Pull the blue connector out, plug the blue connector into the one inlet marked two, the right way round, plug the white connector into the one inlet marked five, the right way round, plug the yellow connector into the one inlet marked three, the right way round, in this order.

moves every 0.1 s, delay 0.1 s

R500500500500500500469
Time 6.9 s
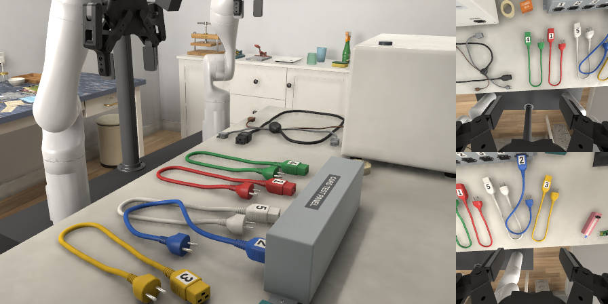C520 R465527410500600500448500415085e439457484 L513510504500600500448500415085e502464574

R503503499499500499500
R508509497498500497500
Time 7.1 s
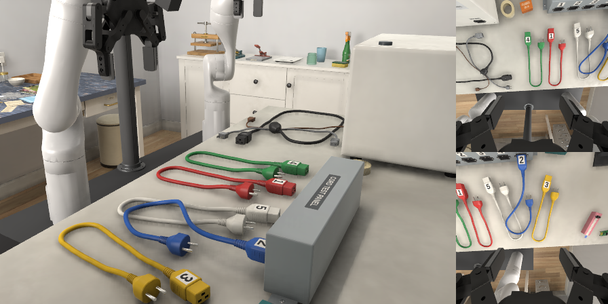C520 R465527410500600500448500415085e439457484 L513510504500600500448500415085e502464574

R517518494497499495500
R525527491496499492500
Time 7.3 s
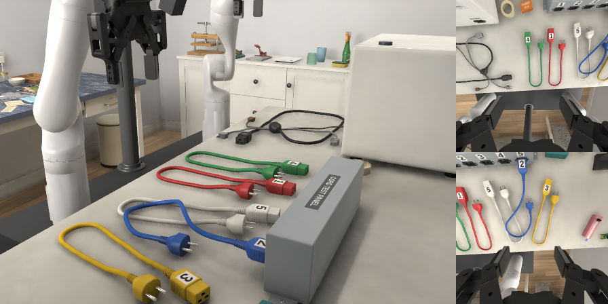C520 R467529409503600498448500414064e438457484 L513510504500600500448500415085e502464574

R531534489494499490500
R533536488493498489500
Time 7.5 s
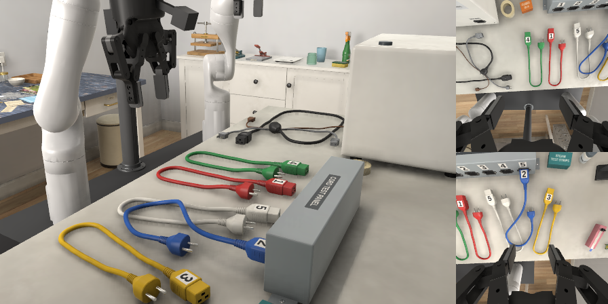C520 R473536407510599495449501414054e439457485 L513510504500600500448500415085e502464574

R536537488493498488500
R537538487492499487500
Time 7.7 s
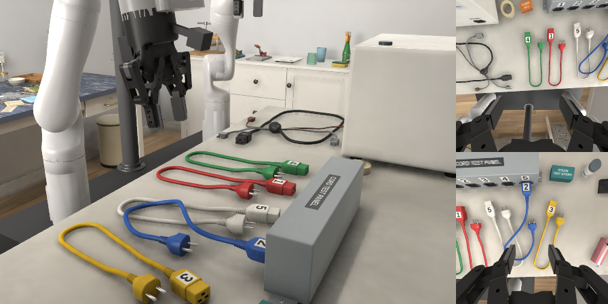C520 R481545405518598491451501413054e440457485 L513510504500600500448500415085e502464574

R536538487492499487500
R535537487493498488500
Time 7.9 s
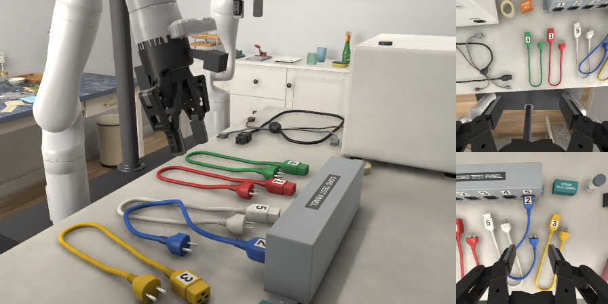C520 R489553402527595486451501413054e442458485 L513510504500600500448500415085e502464574

R532535487493499489500
R529534489494499490500
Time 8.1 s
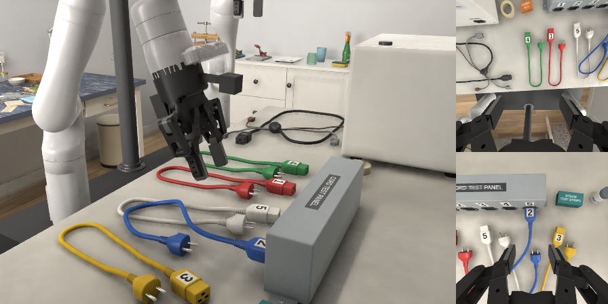C520 R497562399535592482453501412054e445459483 L513510504500600500448500415085e502464574

R525532490495499492500
R519529490496500495500
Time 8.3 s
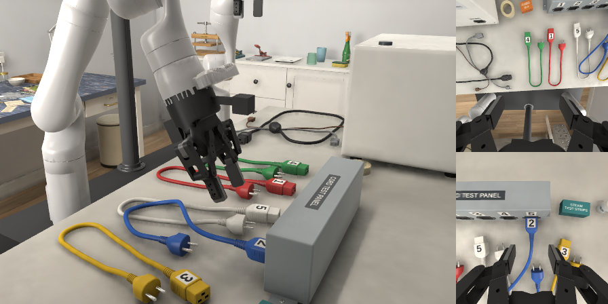C520 R503569397541589479454501411054e449461480 L513510504500600500448500415085e502464574

R515525493498500497500
R510518495499500498500
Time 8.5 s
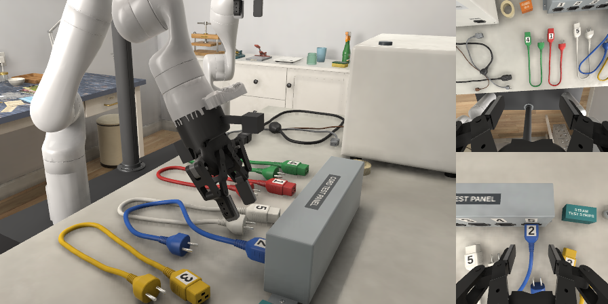C520 R507575395543588478454500411054e453463477 L513510504500600500448500415085e502464574

R506511496
R503506498
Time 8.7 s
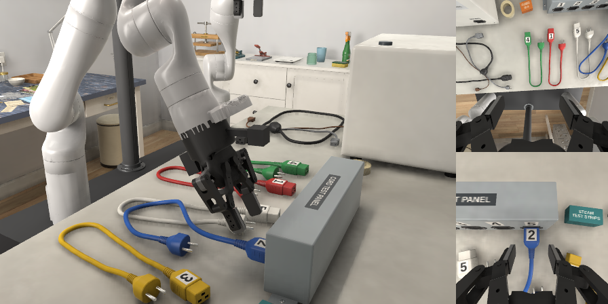C520 R509579394544587477454500411054e457465475 L513510504500600500448500415085e502464574

R502504499
hold
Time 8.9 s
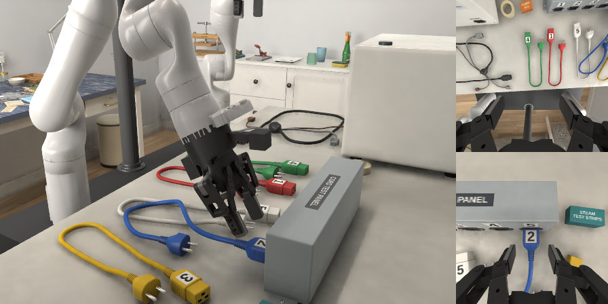C520 R510580393544587477454500411054e458465474 L513510504500600500448500415085e502464574

hold
hold
R502504499
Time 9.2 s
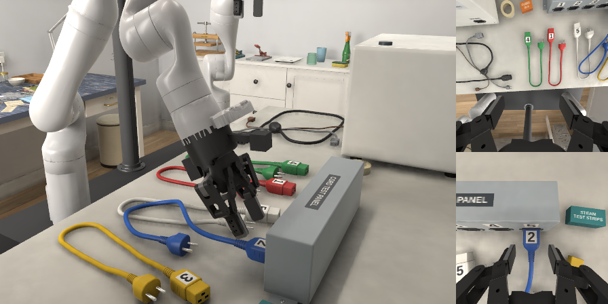C520 R510580393544587477454500411054e458465474 L513510504500600500448500415085e502464574

R505509498
R508515497
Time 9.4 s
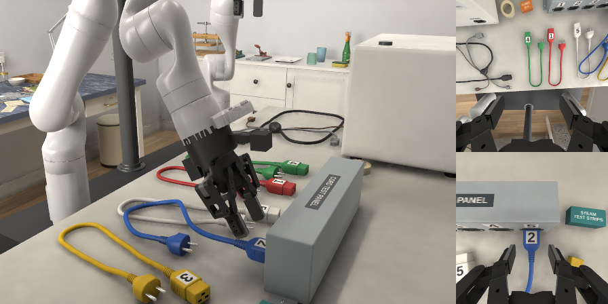C520 R510581393544587477454500411054e459466473 L513510504500600500448500415085e502464574

R509516496e516511494
R508516497
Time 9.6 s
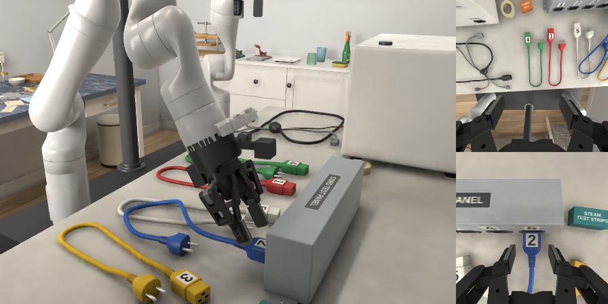C520 R512584392544587477454500411054e461467472 L513510504500600500448500415085e502464574

R506512497
R503507497
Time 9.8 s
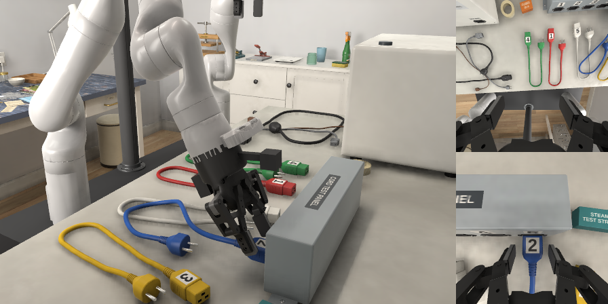C520 R514587392544587477454500411054e465470471 L513510504500600500448500415085e502464574

R502504499
hold
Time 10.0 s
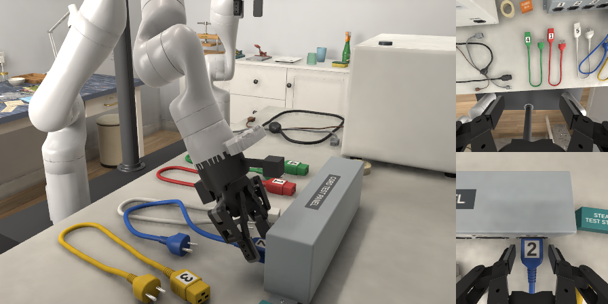C520 R515589391544587477454500411054e466471470 L513510504500600500448500415085e502464574

hold
hold
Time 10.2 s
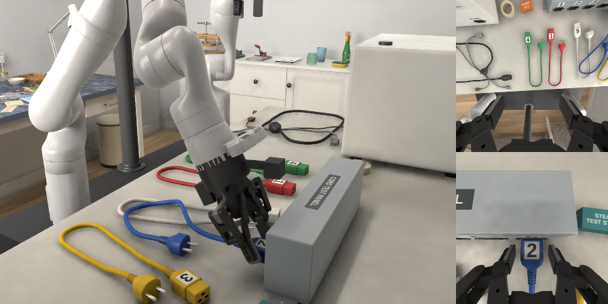C520 R515590391544587477454500411054e467471469 L513510504500600500448500415085e502464574

R501500500500500500460
R501499500500500500460
R500500500500500500460
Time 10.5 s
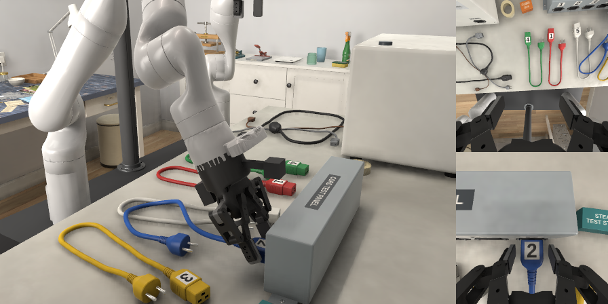C520 R515590391544587477454500411054e467471469 L513510504500600500448500415085e502464574

hold
hold
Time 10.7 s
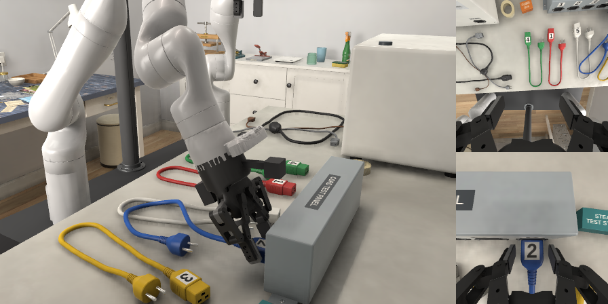C520 R515590391544587477454500411054e467471469 L513510504500600500448500415085e502464574

R500500500500500500460
R500500500500500500463
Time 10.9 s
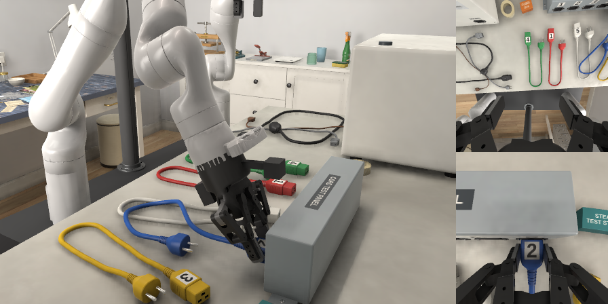C520 R515590391544587477454500411033e467471469 L513510504500600500448500415085e502464574

hold
hold
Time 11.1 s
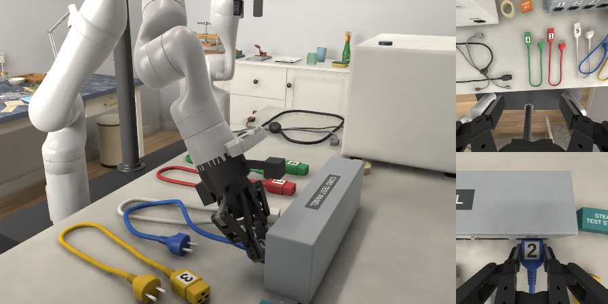C520 R515590391544587477454500411033e467471469 L513510504500600500448500415085e502464574

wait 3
R497501501
R495502502500500501500
R491503504501500502500
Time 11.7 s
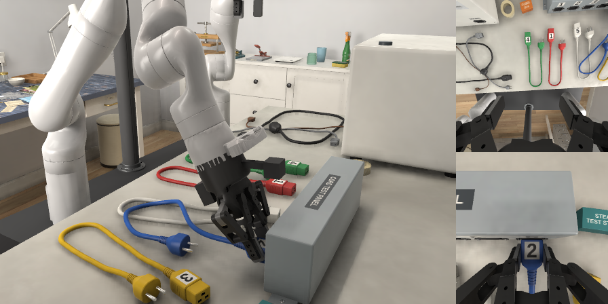C520 R515590391544587477454500411033e467471469 L513510504500600500448500415085e502464574

R488504505
R485503507
